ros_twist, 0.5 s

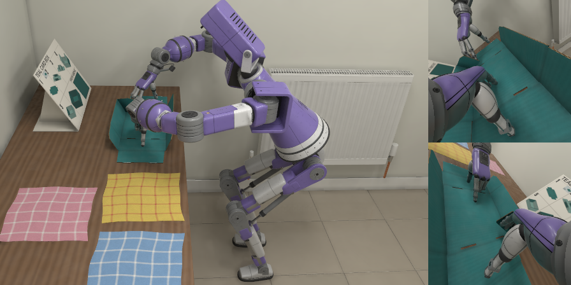R 549 -236 56, 0 0 -100, 74 68 0, 96, tips 15 -13 123, 21 106 124, 4 106 125, -13 107 121. L 555 3 12, 1 -1 -100, 0 100 -1, 73, tips 15 14 122, 15 -104 124, 6 -43 74, -10 -40 66. Base. Camera 470 1672 1051, -11 -84 -54, -99 9 6

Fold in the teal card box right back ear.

right_twist: {linear: {x: 0.002, y: -0.015, z: 0.000}, angular: {x: 0.00, y: 0.00, z: 0.00}}
right_gripper: {position: 0.096}
right_thumb: {thumb_x: 0.000, thumb_y: 0.000, thumb_z: 0.000}
right_index: {index_x: 0.000, index_y: 0.000, index_z: 0.000}
right_middle: {middle_x: 0.000, middle_y: 0.000, middle_z: 0.000}
right_ring: {ring_x: 0.000, ring_y: 0.000, ring_z: 0.000}
left_twist: {linear: {x: 0.001, y: -0.016, z: 0.000}, angular: {x: 0.00, y: 0.00, z: 0.00}}
left_gripper: {position: 0.058}
left_thumb: {thumb_x: 0.002, thumb_y: 0.000, thumb_z: 0.000}
left_index: {index_x: 0.000, index_y: 0.000, index_z: 0.000}
left_middle: {middle_x: 0.000, middle_y: 0.000, middle_z: 0.000}
left_ring: {ring_x: 0.000, ring_y: 0.000, ring_z: 0.000}
cmd_vel: {linear: {x: -0.001, y: 0.019}, angular: {z: 0.000}}
